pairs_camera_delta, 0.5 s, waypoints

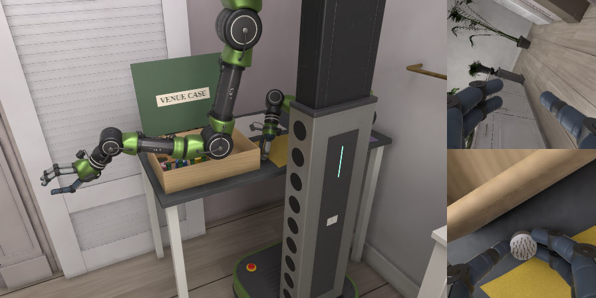R 169 25 1421, -17 86 48, 3 -48 88, 23, tips 0 -20 145, 12 20 147, -12 21 146. L -544 115 1053, -88 41 -25, 9 65 76, 44, tips 0 31 146, 12 -30 147, -12 -30 146. Base. Camera 715, -4 -88 -46

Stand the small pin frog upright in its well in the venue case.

R: position x=-1 y=-46 z=-22 grip=-15 thumb thumb_x=+0 thumb_y=+15 thumb_z=-5 index index_x=+0 index_y=-12 index_z=-4 middle middle_x=+0 middle_y=-13 middle_z=-4 | L: position x=+0 y=+0 z=+0 rotation rx=-0.1 ry=+0.0 rz=+0.1 grip=+1 thumb thumb_x=+0 thumb_y=+0 thumb_z=+0 index index_x=+0 index_y=-1 index_z=+0 middle middle_x=+0 middle_y=-1 middle_z=+0 | base forward=+0 left=+0 turn_left=+0.0
